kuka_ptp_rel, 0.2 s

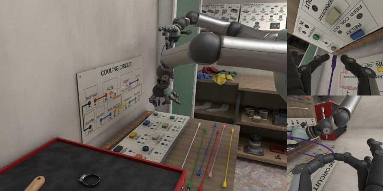R joints 110 52 -94 88 -37 50 78, 622 -110 455, 10 90 -42, 5 41 91, 0, tips 0 -11 130, 23 78 145, 0 3 133, -23 78 145. L joints 97 16 -108 81 -41 10 12, 643 -85 151, 20 -52 -83, 87 49 -9, 24, tips 0 22 145, 23 -101 131, 0 -20 147, -23 -103 129. Torso joints 728. Base. Camera 381 1023 544, 29 -91 -29, -95 -30 1

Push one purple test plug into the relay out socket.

R: PTP_REL {A1 0.01, A2 0.00, A3 0.02, A4 0.06, A5 0.00, A6 -0.06, A7 0.04}
R: GRIP(0.3)
L: PTP_REL {A1 0.30, A2 -1.80, A3 0.32, A4 -2.35, A5 -0.54, A6 1.26, A7 -0.29}
